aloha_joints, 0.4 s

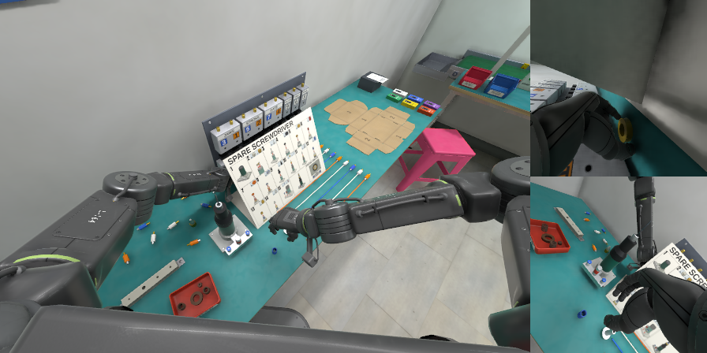R joints 83 40 -118 133 30 -45 56, 343 -28 166, 0 0 -100, 50 87 0, 31, tips 13 18 105, 20 61 105, 5 61 105, -8 34 56, -18 33 50. L joints 61 23 -108 53 -3 -11 50, 652 155 13, 49 26 -83, -54 84 -5, 29, tips 12 -11 105, 13 -68 106, 5 -37 62, -8 -34 56, -18 -33 50. Torso joints 788. Base. Head 4 52. Camera 129 5 701, 61 5 -79, 8 -100 0
[1.067, 0.406, -1.890, 0.925, -0.050, -0.185, 0.869, 0.36, 0.012, -0.011, 0.105, 0.013, -0.068, 0.106, 0.005, -0.037, 0.062, -0.008, -0.034, 0.056, -0.018, -0.033, 0.050, 1.444, 0.701, -2.064, 2.313, 0.525, -0.782, 0.986, 0.38, 0.013, 0.018, 0.105, 0.020, 0.061, 0.105, 0.005, 0.061, 0.105, -0.008, 0.034, 0.056, -0.018, 0.033, 0.050, 0.788, 0.000, 0.000, 0.000, 0.076, 0.908]

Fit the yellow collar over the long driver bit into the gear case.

[1.064, 0.406, -1.886, 0.921, -0.054, -0.182, 0.869, 0.22, 0.013, -0.018, 0.105, 0.013, -0.059, 0.106, 0.005, -0.037, 0.063, -0.009, -0.035, 0.055, -0.018, -0.033, 0.050, 1.445, 0.701, -2.064, 2.313, 0.525, -0.782, 0.986, 0.38, 0.013, 0.018, 0.105, 0.020, 0.061, 0.105, 0.005, 0.061, 0.105, -0.008, 0.034, 0.056, -0.018, 0.033, 0.050, 0.788, 0.000, 0.000, 0.000, 0.077, 0.907]
